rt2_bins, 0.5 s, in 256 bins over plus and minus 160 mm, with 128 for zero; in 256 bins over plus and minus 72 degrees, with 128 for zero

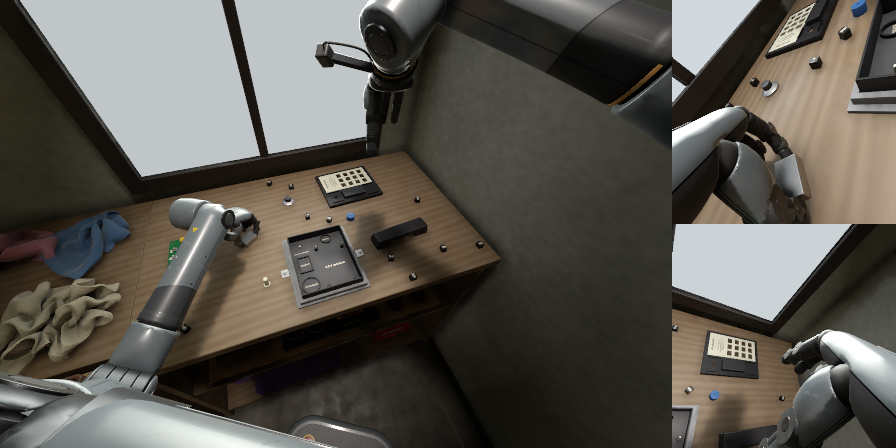R 605 36 380, 0 0 -100, 100 0 0, 96, tips 17 -13 122, 29 106 123, 6 107 125, -18 107 121. L 565 378 19, 1 0 -100, -98 20 -1, 25, tips 16 -17 123, 26 -73 125, 6 -44 73, -13 -40 65. Base. Head 11 48. Camera 127 16 641, 65 13 -75, 20 -98 0

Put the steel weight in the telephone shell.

0 128 128 128 128 128 128 0 128 128 128 128 128 128 128 128 128 128 128 128 128 128 147 128 128 128 230 129 124 128 128 133 127 128 128 124 128 128 124 128 128 128 128 128
